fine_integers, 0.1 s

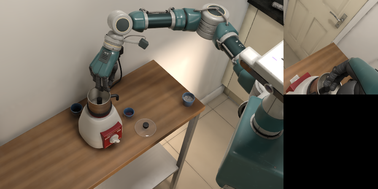R 552 -93 1127, -4 0 -100, 8 100 0, 9, tips 15 35 124, 25 59 125, 6 59 125, -9 40 65, -21 39 59. Base. Camera 151 585 2074, 23 -58 -78, -89 -45 6
55150,-9329,112669,-1201,-30987,48,874,1490,3523,12387,2458,5853,12515,632,5940,12506,-946,4025,6472,-2135,3949,5860,0,0,0

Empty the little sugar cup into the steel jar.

54045,-10782,112607,-1190,-30729,65,1643,1490,3223,12387,2358,6153,12515,632,6140,12506,-942,4000,6558,-2122,3947,5996,12,7,5
